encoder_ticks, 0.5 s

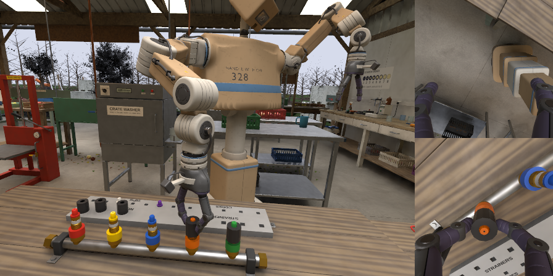R joints 76 39 -105 61 -64 2 -87, 436 -404 957, 0 0 -100, -94 -34 0, 27, tips 0 -21 145, 0 22 146. L joints -16 144 19 126 -51 36 -114, 303 360 1261, 0 0 -100, 0 -100 0, 126, tips 0 75 146, 0 -74 147. Torso joints 702. Base. Camera 848 -580 1275, -87 44 -23, 44 90 4
2914,2496,856,2738,1322,2067,1059,27,0,-21,145,0,22,146,1870,3682,2266,3481,1470,2456,755,126,0,75,146,0,-74,147,702,0,0,2048

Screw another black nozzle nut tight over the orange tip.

2835,2500,1042,2702,1238,1965,1720,12,0,7,132,0,-20,122,1871,3681,2266,3482,1469,2456,755,126,0,75,146,0,-74,147,702,0,0,2048
